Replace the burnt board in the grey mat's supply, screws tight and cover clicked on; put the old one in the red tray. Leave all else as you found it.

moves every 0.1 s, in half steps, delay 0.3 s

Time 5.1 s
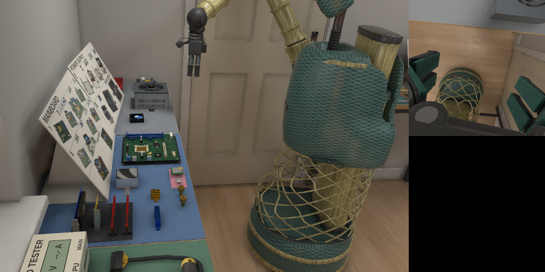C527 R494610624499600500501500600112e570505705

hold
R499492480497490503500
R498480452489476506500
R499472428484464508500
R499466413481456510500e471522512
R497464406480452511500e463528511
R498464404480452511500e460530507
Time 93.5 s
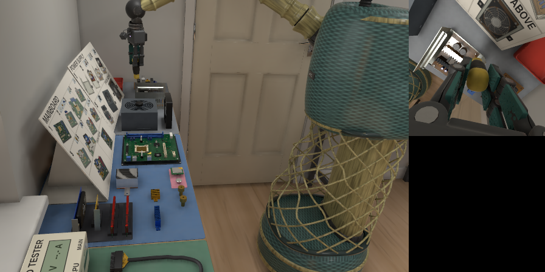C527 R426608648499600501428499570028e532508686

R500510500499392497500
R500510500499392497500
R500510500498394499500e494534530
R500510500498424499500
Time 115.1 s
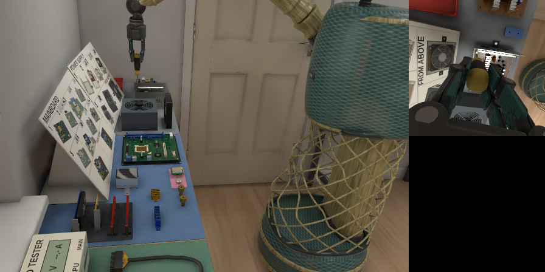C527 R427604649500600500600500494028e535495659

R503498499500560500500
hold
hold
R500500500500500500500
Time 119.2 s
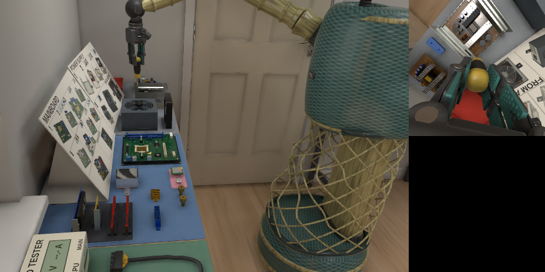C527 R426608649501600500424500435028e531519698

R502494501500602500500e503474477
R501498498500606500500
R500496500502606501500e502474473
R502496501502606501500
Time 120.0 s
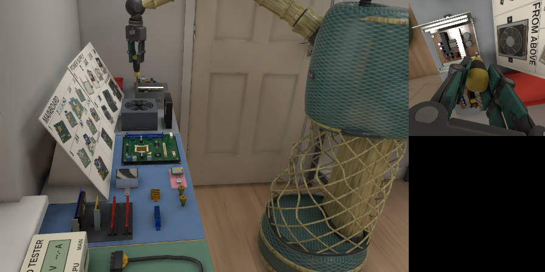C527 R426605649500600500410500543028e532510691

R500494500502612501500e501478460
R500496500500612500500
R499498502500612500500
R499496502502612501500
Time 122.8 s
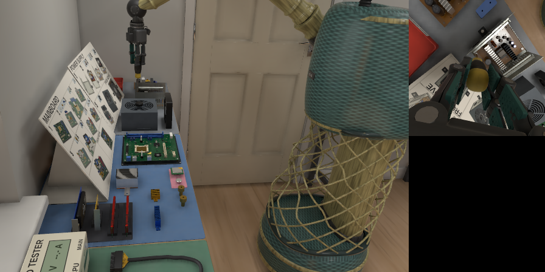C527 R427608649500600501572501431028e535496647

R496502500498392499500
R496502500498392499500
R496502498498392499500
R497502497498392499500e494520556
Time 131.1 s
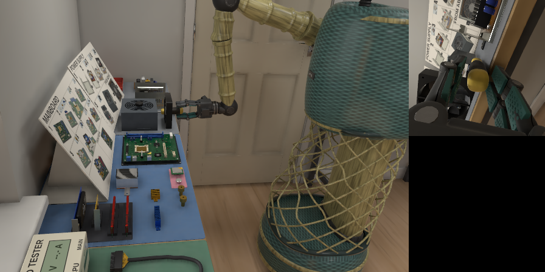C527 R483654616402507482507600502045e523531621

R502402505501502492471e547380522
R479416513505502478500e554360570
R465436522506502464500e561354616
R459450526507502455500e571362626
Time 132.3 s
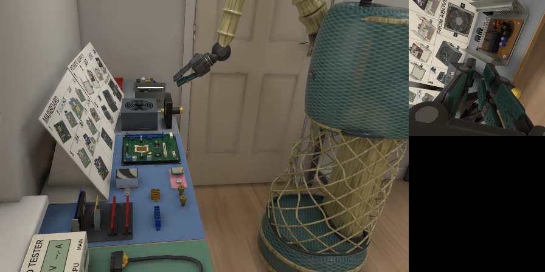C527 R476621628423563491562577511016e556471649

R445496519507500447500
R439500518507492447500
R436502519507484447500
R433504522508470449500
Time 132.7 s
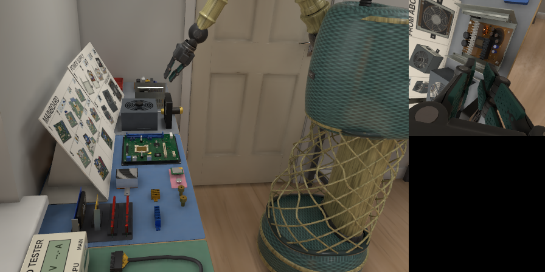C527 R465618632452588496586548516016e560469640

R432508524511436463500
R434512525508406480500
R439512523504394491500
R444512520501392498500
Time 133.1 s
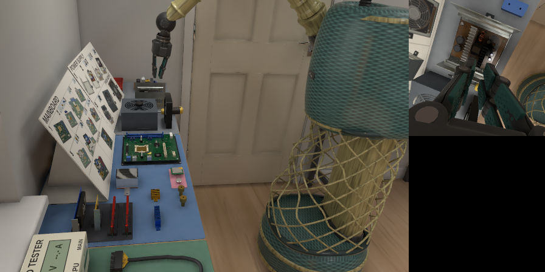C527 R451618636490599498595510530016e547482638

R447514517499392502500
R447514517499390502500
R446512517500390500500
R451516514498392499500
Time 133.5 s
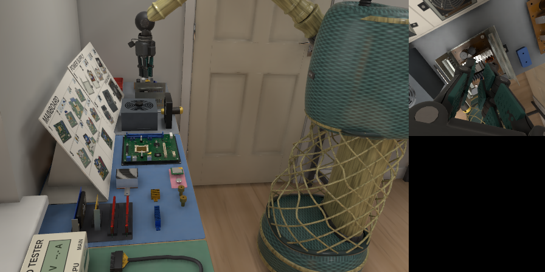C527 R437620641501600500548499588016e535495654

R467524508497394501500
R485528500499402502500
R498526495499420502500
R504522491499446502500
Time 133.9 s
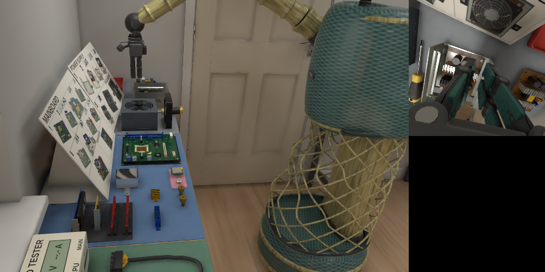C527 R425623645501600500468500595016e528509667

R505512493500474500500
R503502497500492500500
hold
hold
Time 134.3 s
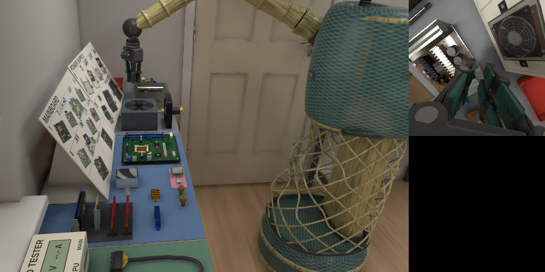C527 R423629645500600500420500560016e525515674

R500518500
R500538500
R500546500
R500546500
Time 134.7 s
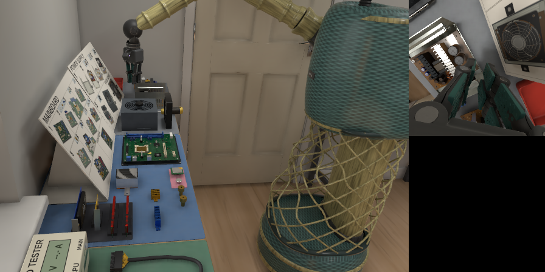C527 R423630645500600500418500557016e525516674

R503542499
R503544499
R501542498
R500536500
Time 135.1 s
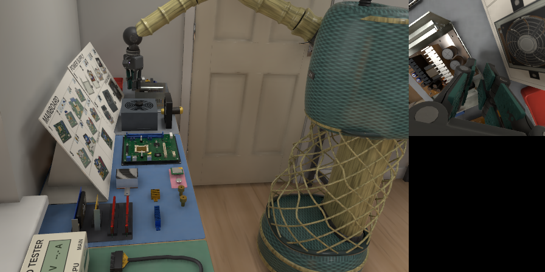C527 R423639645500600500418500557016e523521673

R500520500
hold
hold
R501498498
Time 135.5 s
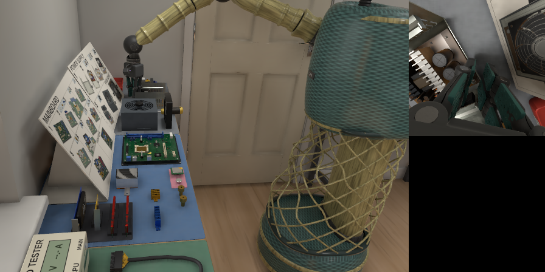C527 R423648645500600500418500557016e521526672

hold
hold
R500500500
R500504500
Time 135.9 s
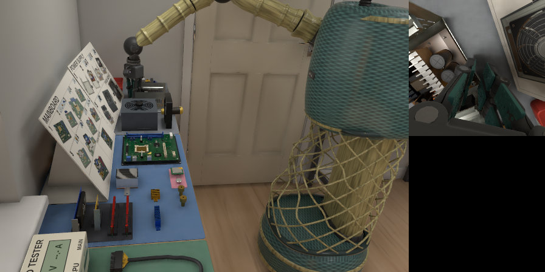C527 R423649645500600500418500557016e521526672

R501506498
R501508498
R500508500
R502506501
R502506501
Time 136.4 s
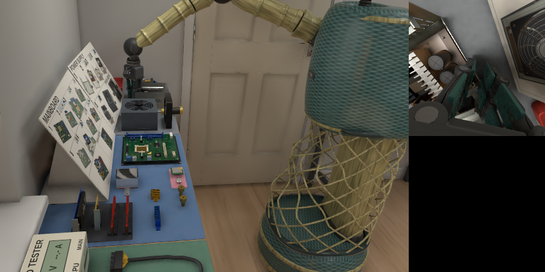C527 R423650645500600500418500557016e521527672

R501508498
R501508498
R500500500
R500500500
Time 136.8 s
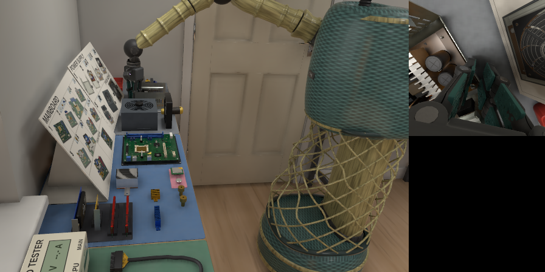C527 R423651645500600500418500557016e521528672

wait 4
R501498498
R501496498500500500484
hold
hold
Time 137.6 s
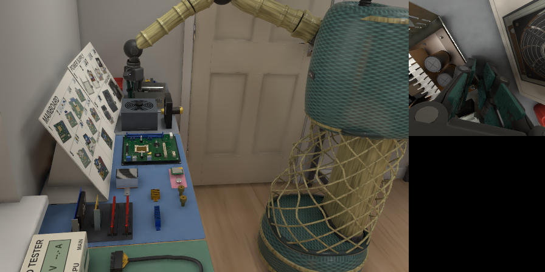C527 R423651645500600500418500557016e520528672

hold
R500500500
hold
hold
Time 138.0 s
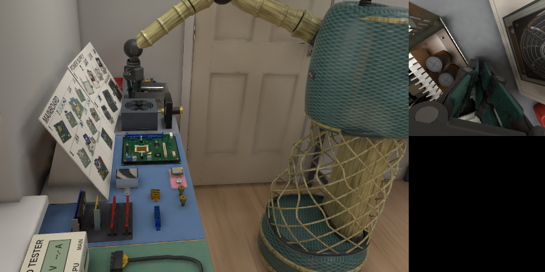C527 R423651645500600500418500557008e520528672

R500500500500496500500
R501498498500490500500
R503498499500486500500
R503498499500484500500
R503496499500488500500
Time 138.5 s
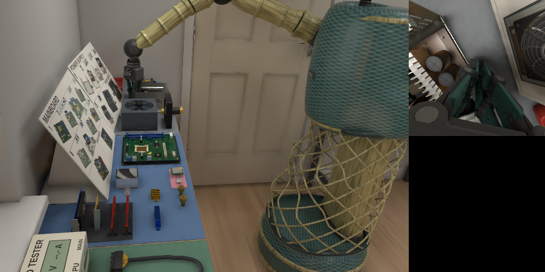C527 R423651645500600500417500555008e520528672

R501492498500494500500
R500490500
R500490500
R500492500
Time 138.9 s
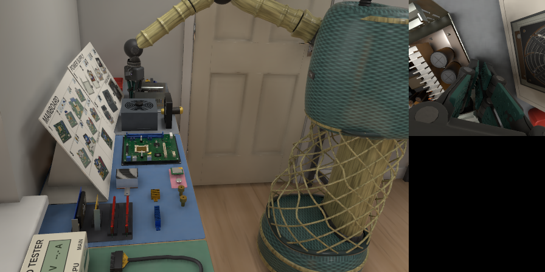C527 R424650644500600500412500547008e521528673

hold
hold
hold
R500472500502504501500
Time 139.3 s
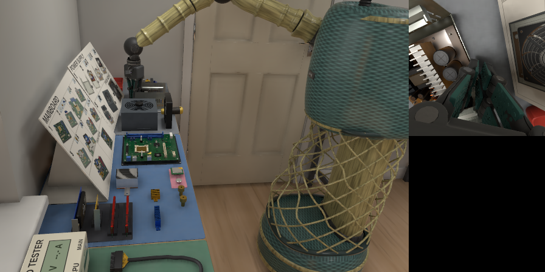C527 R424649644500600500411500547008e521527673

R500442500502508501500
R500414500500512500500
R499408502500514500500
R492418520500520500500
R486440546500526500500
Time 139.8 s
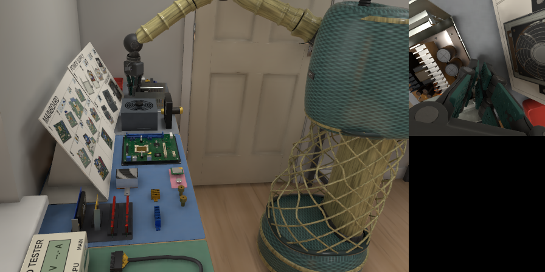C527 R424643645500600500413500549008e522523673

R479468573498532499500
R478492590499536497500
R475502598500538500500e496524535
R475502598502538501500e496528535
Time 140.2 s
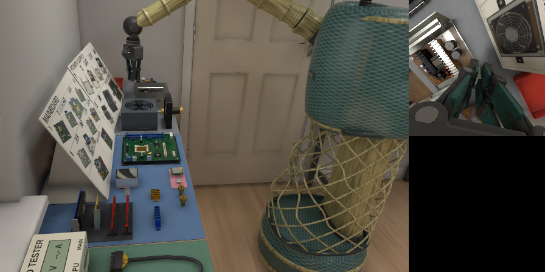C527 R422625650499600500421499562008e527513675

R476500596502538501500
R478500597502538501500
R477502599502538501500
R478502597502536501500
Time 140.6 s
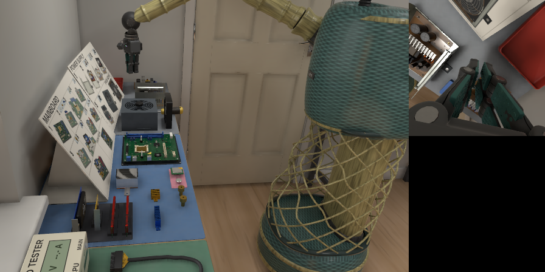C527 R416625670500600499442501581008e526518682

R478510590502534501500
R481520579502530501500
R489534547502520501500
R498538516
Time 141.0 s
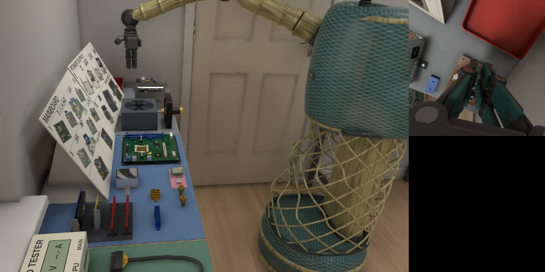C527 R411625692500600500468500595008e524527688

R501524498
hold
hold
hold
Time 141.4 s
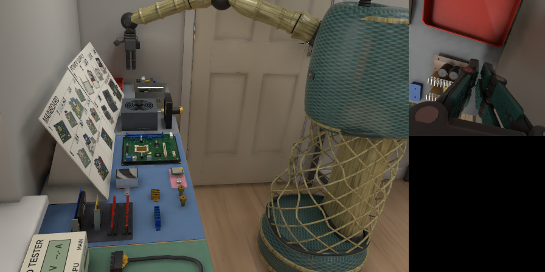C527 R409632704500600500482500598008e522537690

R501514498
R501528498
R501536498
R503534499
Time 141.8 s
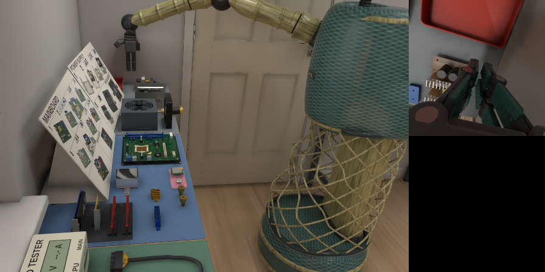C527 R409633703500600501482500598008e522537690

R503528499499500502500
R501520498
R501512498
hold
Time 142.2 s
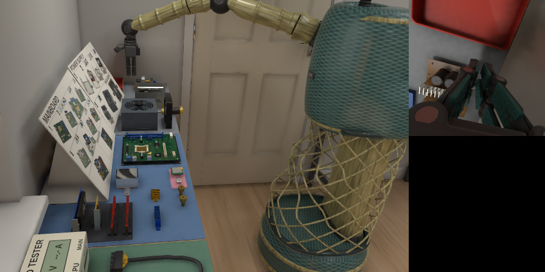C527 R409640703500600500482500598008e521541690

hold
hold
hold
R504510500
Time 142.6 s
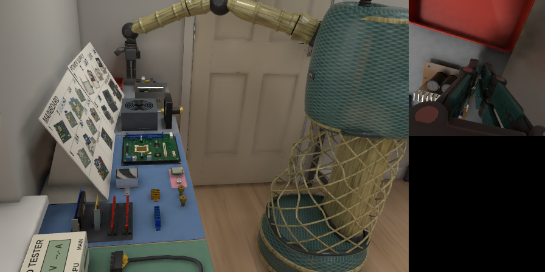C527 R409643703500600500482500598008e521542690

R506522500
R504522502
R498516499
R494506498
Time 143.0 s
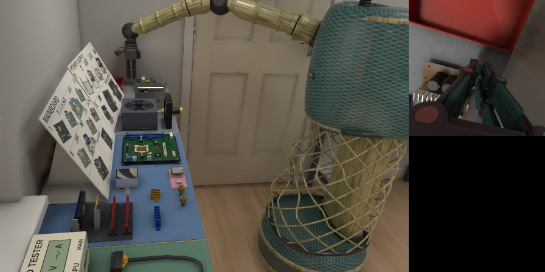C527 R409644703500600500482500598008e521542690

R494502498
hold
R501500498
hold
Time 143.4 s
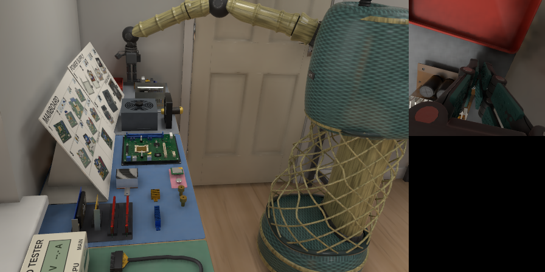C527 R409648703500600500482500598008e520545690

hold
hold
hold
hold
R501502498
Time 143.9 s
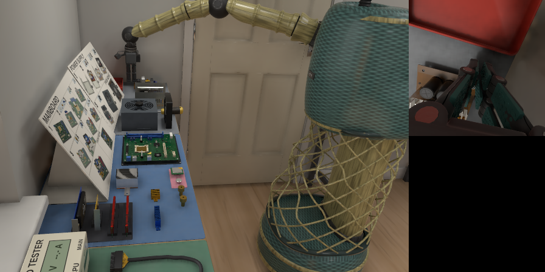C527 R409648703500600500482500598008e520546690

R501504498
R500504500
R500502500
R500504500
R501498498
hold
